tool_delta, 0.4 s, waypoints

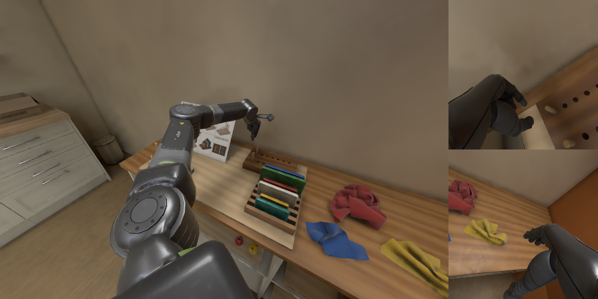R 528 300 1, 0 100 0, 86 0 51, 96, tips 15 -12 123, 21 106 124, 4 106 125, -13 107 122, -28 104 102. L 161 447 721, 0 100 0, -48 0 -88, 11, tips 15 -28 125, 15 -64 126, 6 -44 74, -10 -40 66, -21 -39 60. Base. Head 60 36. Camera 612, -1 59 80, 100 2 0

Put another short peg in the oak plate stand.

R500500500500500500500 L377585485502499478499t500499500i500500500m500500500r500500499l501500499 B500500500
